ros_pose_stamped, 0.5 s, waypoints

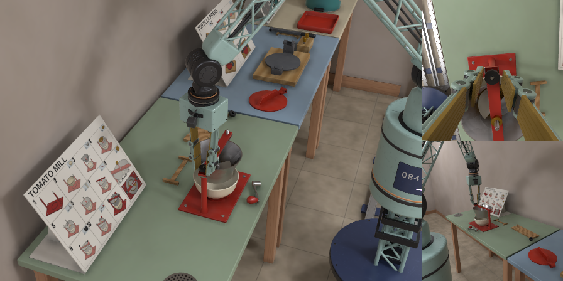R 519 -624 204, 0 -1 -100, -21 -98 1, 38. Base. Camera 1757 -106 1270, -75 -30 -59, -37 93 0
pose: {position: {x: 0.5190, y: -0.6245, z: 0.2043}, orientation: {x: 0.994, y: -0.108, z: 0.000, w: 0.004}}
gripper: {position: 0.0380}
base: {forward: 0.0000, left: 0.0000, turn_left: 0.000}

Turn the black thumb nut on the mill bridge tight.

pose: {position: {x: 0.5186, y: -0.6247, z: 0.2045}, orientation: {x: 0.953, y: 0.304, z: -0.001, w: 0.001}}
